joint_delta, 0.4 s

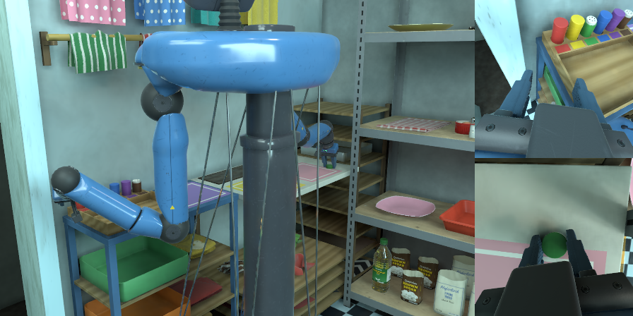R joints 78 49 44 0 -66 0, 232 -915 748, 10 -44 -89, -98 -22 0, 36. L joints 53 -8 134 60 -104 -56, 404 332 856, 73 -43 -53, -51 -86 0, 60. Torso joints 518. Base. Camera -889 970 1323, 66 -71 -24, -74 -68 -1

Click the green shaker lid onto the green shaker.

R498493523499484502490 L500500499500500500500 B500500500
